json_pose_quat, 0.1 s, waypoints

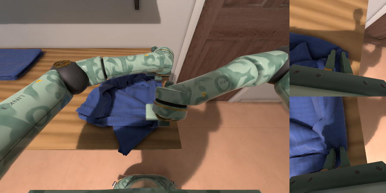R 400 -59 790, 25 0 -97, 0 -100 0, 14. L 645 -61 787, 52 0 -85, 0 -100 0, 15. Base. Head 0 54. Camera 219 0 1193, 58 0 -81, 0 -100 0
{"right": {"position": [0.400, -0.059, 0.790], "rotation": [0.001, -0.992, 0.001, -0.126], "gripper": 0.014}, "left": {"position": [0.645, -0.061, 0.787], "rotation": [0.002, -0.963, 0.000, -0.270], "gripper": 0.015}, "base": [0.000, 0.000, 0.000], "head": [-0.001, 0.948]}

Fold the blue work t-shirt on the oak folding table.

{"right": {"position": [0.401, -0.060, 0.788], "rotation": [0.001, -0.992, 0.005, -0.127], "gripper": 0.017}, "left": {"position": [0.645, -0.062, 0.785], "rotation": [0.000, -0.963, 0.006, -0.268]}, "base": [0.000, -0.001, 0.000], "head": [-0.001, 0.931]}
